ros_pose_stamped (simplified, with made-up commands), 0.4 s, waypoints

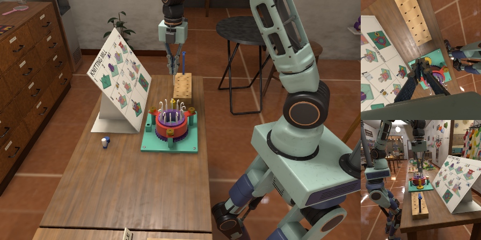R 265 -461 1053, 0 -1 -100, -86 50 -1, 2. Base. Camera 532 463 1573, -24 -74 -63, -95 30 0
pose: {position: {x: 0.2654, y: -0.4614, z: 1.0531}, orientation: {x: 0.499, y: -0.867, z: 0.005, w: 0.001}}
gripper: {position: 0.0025}
base: {forward: 0.0000, left: 0.0000, turn_left: 0.000}

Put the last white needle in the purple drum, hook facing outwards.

pose: {position: {x: 0.3264, y: -0.3785, z: 1.0755}, orientation: {x: 0.107, y: -0.994, z: -0.002, w: 0.000}}
gripper: {position: 0.0000}
